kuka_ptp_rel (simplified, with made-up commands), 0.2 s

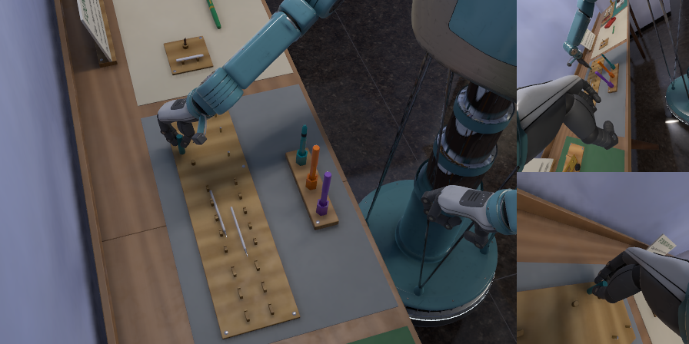R joints 30 18 -8 43 -18 -64 86, 480 -480 45, 1 1 -100, 18 -98 0, 6, tips 16 36 124, 21 55 125, 4 58 125. L joints 79 37 -108 91 -69 37 126, 421 99 206, 0 0 -100, 0 100 0, 29, tips 16 -17 107, 16 -77 108, 6 -44 75. Torso joints 495. Base. Camera 1018 160 1097, -45 -35 -82, -62 79 0

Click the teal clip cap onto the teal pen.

R: PTP_REL {A1 -2.03, A2 0.58, A3 0.51, A4 5.39, A5 0.89, A6 -2.91, A7 -1.66}
R: GRIP(0.0)
R: SET_thumb({thumb_x 0.1, thumb_y -1.2, thumb_z 0.3})
R: SET_middle({middle_x -0.2, middle_y -1.6, middle_z -0.6})
L: PTP_REL {A1 0.03, A2 0.02, A3 -0.03, A4 0.08, A5 -0.06, A6 -0.04, A7 0.08}
L: GRIP(29.1)
